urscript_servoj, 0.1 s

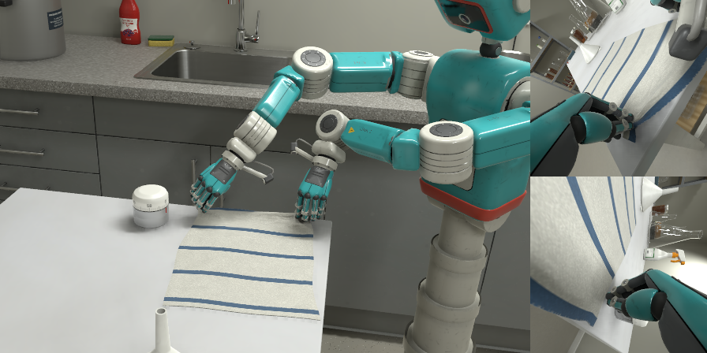R joints 98 38 -118 68 -119 29 -167, 514 -210 940, 31 -40 -86, 83 56 4, 0, tips 8 30 82, 14 33 82, 3 33 84, -8 32 81, -18 33 72. L joints 85 -9 -93 73 44 -97 115, 383 -87 941, 8 -7 -99, -86 -51 -3, 0, tips 11 -28 83, 18 -33 83, 3 -32 84, -8 -28 80, -18 -30 72. Torso joints 380. Camera 996 592 1452, -55 -71 -43, -80 60 4
servoj([1.7155, 0.6566, -2.0574, 1.1840, -2.0721, 0.5003, -2.9104]) # right
rq_move(255) # right
set_thumb([0.008, 0.030, 0.082]) # right
set_index([0.014, 0.033, 0.082]) # right
set_middle([0.003, 0.033, 0.084]) # right
set_ring([-0.008, 0.032, 0.081]) # right
set_little([-0.018, 0.033, 0.072]) # right
servoj([1.4816, -0.1653, -1.6301, 1.2786, 0.7615, -1.6873, 2.0092]) # left
rq_move(255) # left
set_thumb([0.011, -0.028, 0.083]) # left
set_index([0.018, -0.033, 0.083]) # left
set_middle([0.003, -0.032, 0.084]) # left
set_ring([-0.008, -0.028, 0.080]) # left
set_little([-0.018, -0.030, 0.072]) # left
set_torso([0.380])

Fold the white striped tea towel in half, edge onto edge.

servoj([1.7489, 0.6938, -2.0445, 1.2427, -2.1049, 0.5127, -2.8783]) # right
rq_move(253) # right
set_thumb([0.010, 0.036, 0.080]) # right
set_index([0.013, 0.029, 0.081]) # right
set_middle([0.003, 0.030, 0.082]) # right
set_little([-0.019, 0.034, 0.072]) # right
servoj([1.5119, -0.1554, -1.6086, 1.3158, 0.7679, -1.7159, 2.0052]) # left
set_thumb([0.012, -0.044, 0.076]) # left
set_index([0.013, -0.024, 0.079]) # left
set_middle([0.004, -0.027, 0.081]) # left
set_ring([-0.008, -0.029, 0.080]) # left
